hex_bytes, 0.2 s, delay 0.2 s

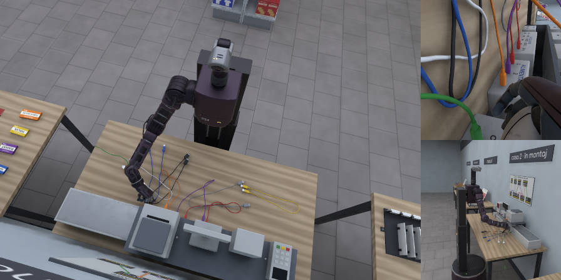R -267 1369 265, -18 70 -69, 97 0 -24, 20, tips 14 17 91, 15 62 92, 6 37 57, -8 34 50, -19 33 45. Base. Camera 2210, 5 90 43, 100 -6 0

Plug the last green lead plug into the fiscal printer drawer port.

81364567D9A17F598CC5480080080080080080080B7F98118007F980F8027FF80C800800800
